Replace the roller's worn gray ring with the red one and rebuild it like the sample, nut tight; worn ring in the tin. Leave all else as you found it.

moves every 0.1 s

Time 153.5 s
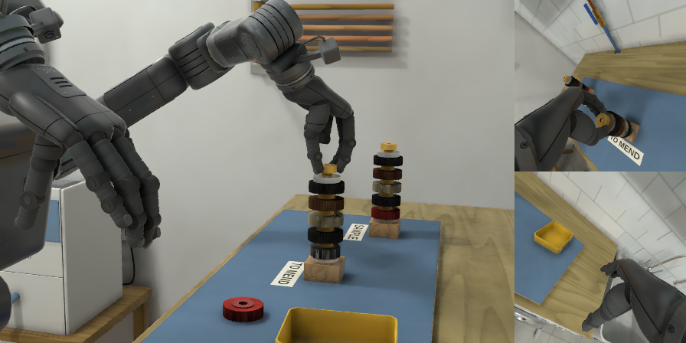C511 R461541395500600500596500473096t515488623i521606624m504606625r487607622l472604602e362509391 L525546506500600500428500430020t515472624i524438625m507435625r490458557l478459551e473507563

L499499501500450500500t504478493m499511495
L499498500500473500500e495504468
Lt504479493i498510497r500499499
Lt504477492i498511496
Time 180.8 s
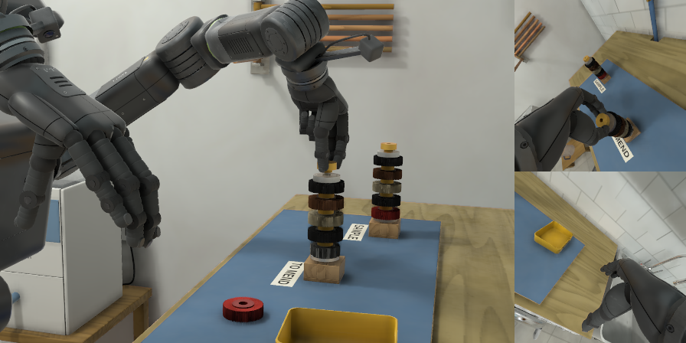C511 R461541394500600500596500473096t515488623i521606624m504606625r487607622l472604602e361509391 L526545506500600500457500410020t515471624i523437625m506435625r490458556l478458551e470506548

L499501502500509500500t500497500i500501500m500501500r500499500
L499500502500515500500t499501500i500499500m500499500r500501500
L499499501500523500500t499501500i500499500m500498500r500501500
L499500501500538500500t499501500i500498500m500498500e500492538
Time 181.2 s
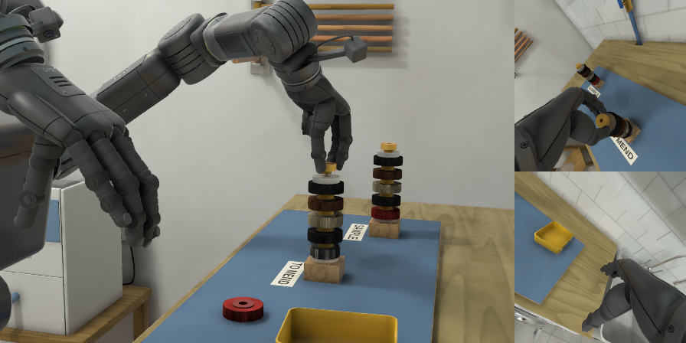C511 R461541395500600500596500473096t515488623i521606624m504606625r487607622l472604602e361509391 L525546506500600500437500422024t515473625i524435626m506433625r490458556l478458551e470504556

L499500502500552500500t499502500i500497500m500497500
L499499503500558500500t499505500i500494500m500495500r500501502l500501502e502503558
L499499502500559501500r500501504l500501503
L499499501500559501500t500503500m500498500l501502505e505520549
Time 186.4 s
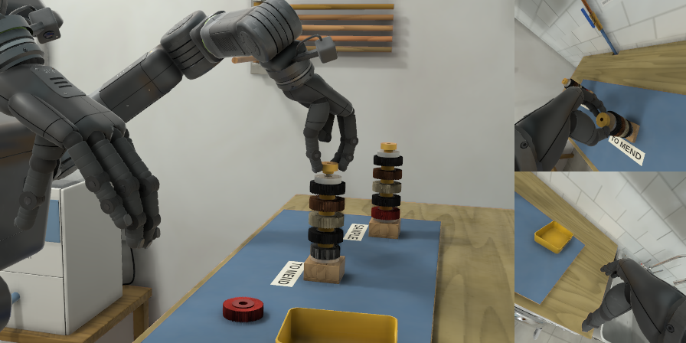C511 R461541394500600500596500473096t515488623i521606624m504606625r487607622l472604602e362509391 L526546506500600501413500451027t515474624i524431626m505432625r490457556l478458551e470503566

L499499502499559500500t500506499m501496500r500502506l501502505
L498499502499559500500t500503500r500501505l500501504e505520550
L499500501500558500500r500501503l500501503
L499499501500556500500r500500502l500500502
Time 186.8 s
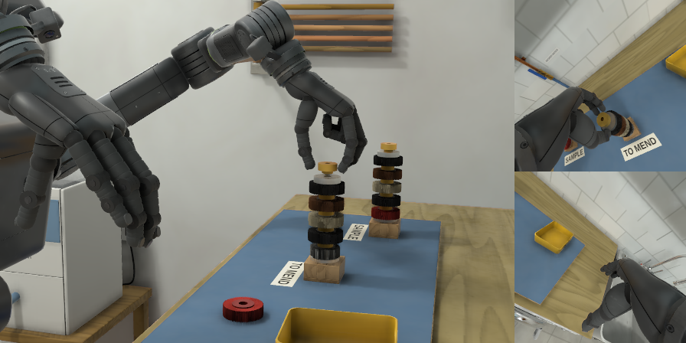C511 R461541395500600500596500473096t515488623i521606624m504606625r487607622l472604602e362509391 L525546507500600501407500537035t514479624i524428626m506428625r490459561l478460555e472510588

L500499502499553501500r500500502e510528517
L500499501499551501500r500500502l500500502e515536504
L500499501499553500500r500500502e521545487
L501502503500554501500r500500502l500500502
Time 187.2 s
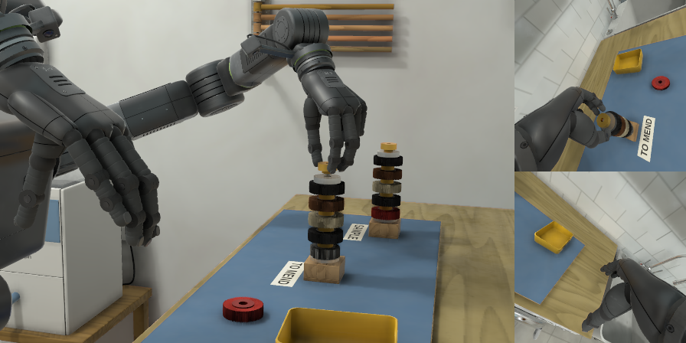C511 R461541395500600500596500473096t515488623i521606624m504606625r487607622l472604602e361509391 L525545507501600500461500592035t514478624i524428626m506428625r490459564l478460557e479526590

L501501502500555501500r500500502
L499499500500545500500l501500501
L497499500500524499500r500501501
L498498501500507499500l501501501
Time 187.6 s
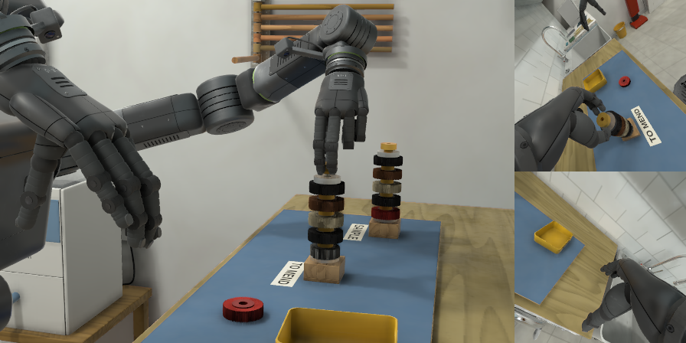C511 R462541394500600500596500473096t515488623i521606624m504606625r487607622l472604602e361509391 L526546506500600500521500598035t514478624i524428626m506428625r490459566l479460559e483530576

hold
hold
hold
L499499501500499500500t501497500i500504499m500501500
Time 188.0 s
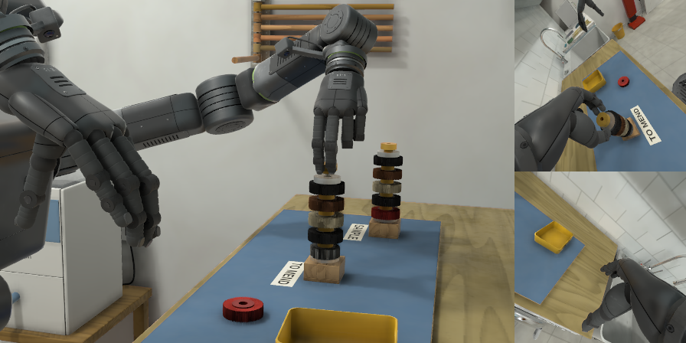C511 R461541395500600500596500473096t515488623i521606624m504606625r487607622l472604602e362509391 L526546507500600500522500598035t514478624i524428626m506428625r490460566l479461560e483530576

L499499502500498500500t501495500i500507499m500504500
L499499502500497500500t500495500i500506500
L499499502500497500500t500495500i500504500m500504500
L499499501500497500500t500496500i500504500m500504500
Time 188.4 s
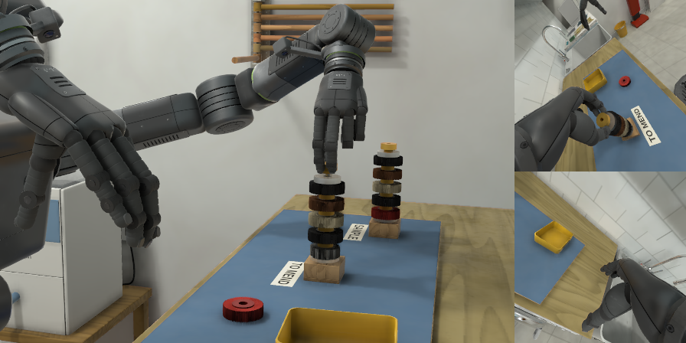C511 R461541395500600500596500473096t515488623i521606624m504606625r487607622l472604602e361509391 L525546507500600500518500598025t515473625i524434626m506432625r490460566l479461560e483530577

L499499501500495500500t500501500i500500499m500504501
L499499501500487499500t500498500i500501500m501500500
L499499502500477499500t501487497i499505499m500503498r500500499l500500499e496497522
L499499502499464500500t502476493i498511497m500508496r500500497l500500497
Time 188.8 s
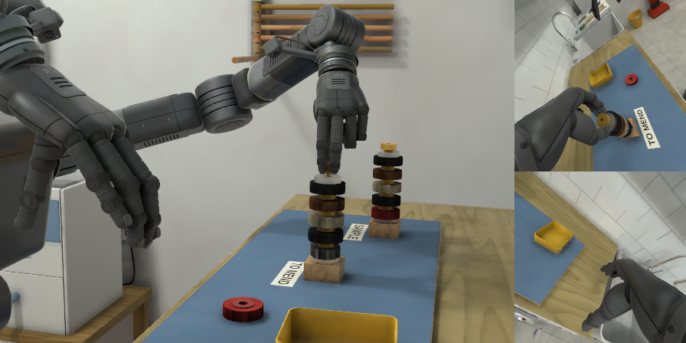C511 R461541394500600500596500473096t515488623i521606624m504606625r487607622l472604602e361509391 L526546507500600501498499600023t514472625i524435625m507433625r490460566l479461559e482530583

L499499502499453500500t503479493l501500497
L499498501500449500500i498511497m499511496r500500497e490483520
L499498500500449500500t503478492i498512496m499512495r500500497l501499497
L499499500499447500500t503477492i498513496m499513495
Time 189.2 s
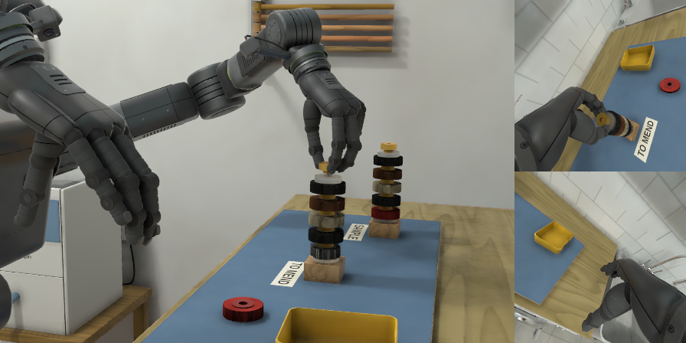C511 R461540395500600500596500473096t515488623i521606624m504606625r487607622l472604602e361508391 L525546507500600501432499573021t515470624i523436625m506434625r490460562l479461556e478523591

L499499500499445500500t503474490i498515495m500514494r500500497l500500498e493473484
L499498500500443500500t504473490r500500497l500500498
L500498500500443500500l500500498
L500498500500441499500r500499498l500499498e497480451
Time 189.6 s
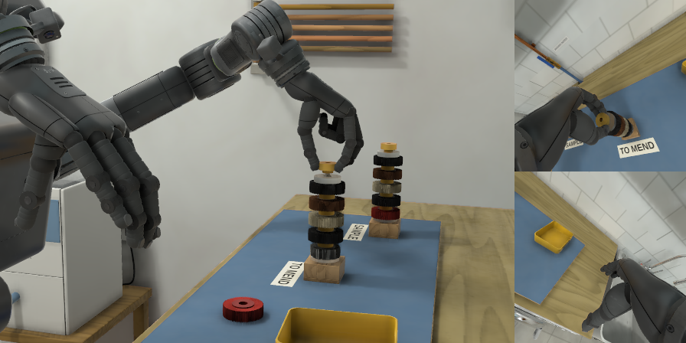C511 R461541395500600500596500473096t515488623i521606624m504606625r487607622l472604602e362509391 L525546506500600500400500498020t515470624i524436625m507434625r491460559l479460553e476513580

L499497501500441500500e493480445
L499496501500441500500e490483439
L499496501500442500500r499499499l500499499e485487436
L499495501500453499500e486495446
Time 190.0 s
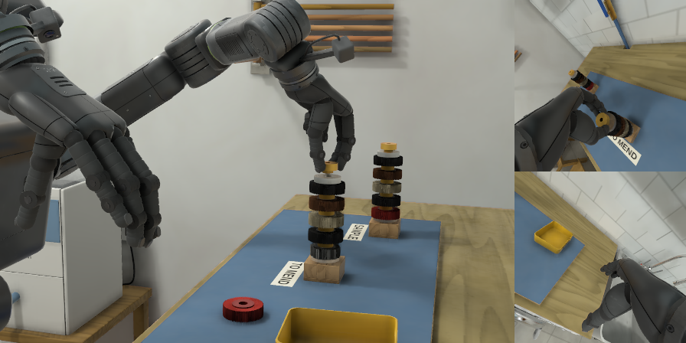C511 R461541394500600500596500473096t515488623i521606624m504606625r487607622l472604602e362509391 L526546506499600500438500421020t515471624i524436625m507434625r490459557l479459552e471505555

L498495501500475499500e493500469
Lr500499499
hold
hold
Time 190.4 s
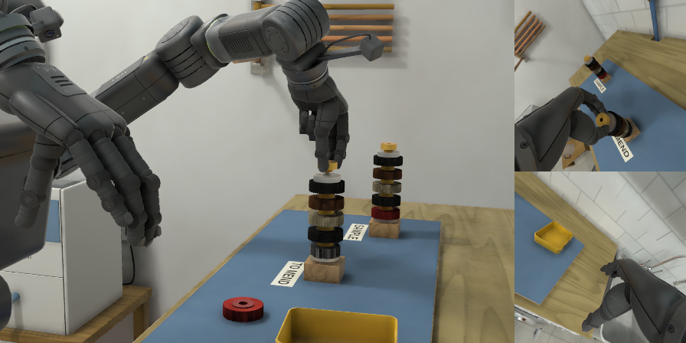C511 R461541395500600500596500473096t515488623i521606624m504606625r487607622l472604602e361509391 L525545506500600500457500410020t515471624i524436625m507434625r490458556l478459551e470505548

hold
hold
hold
L499499502500504500500t502486496i499507498m499507498
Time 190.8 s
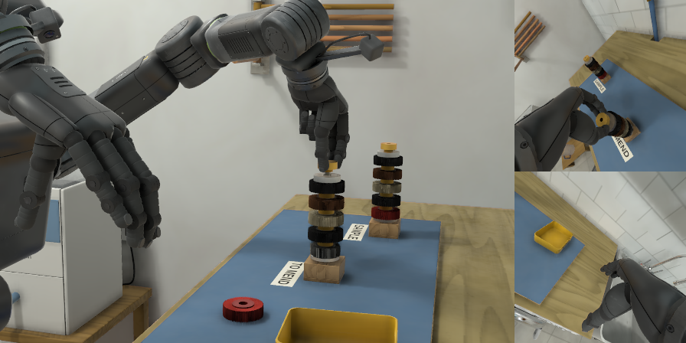C511 R461541394500600500596500473096t515488623i521606624m504606625r487607622l472604602e361509391 L526545506500600500457500410020t515471624i524436625m507434625r490458556l478459551e470505548

L499500502500509500500t499500500i500501500m500500501
L499500502500516500500t500501500i500499500m500499500
L499499501500524500500t500501500i500499500m500498500
L499500502500538500500t500501499i500498499m500498499e500492537
